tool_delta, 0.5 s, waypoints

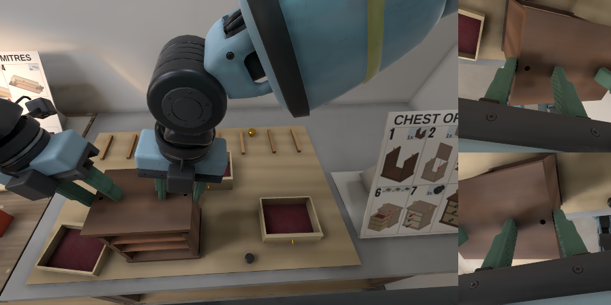R -83 316 177, -22 98 -1, 97 22 5, 45. L -213 315 170, 30 95 1, 95 -30 5, 43. Base. Head -3 50. Camera 521, 0 77 64, 100 0 0

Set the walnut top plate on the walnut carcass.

R498489502506500500496 L498509504495500501497 B500500500 E500500
